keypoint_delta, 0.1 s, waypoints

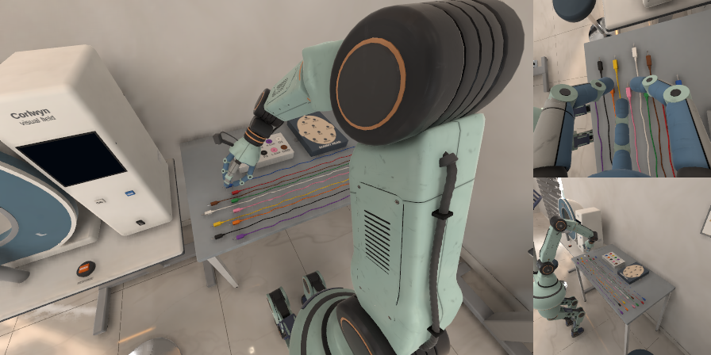R -116 466 351, -51 79 -35, 21 50 84, 24, tips 0 -20 146, 17 10 147, -17 10 147. Base. Head -22 52. Camera 629, 0 79 61, 100 0 0

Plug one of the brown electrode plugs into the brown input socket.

R497519506480488506499501502t500499501i500500500m500500501 B500500500 E502499
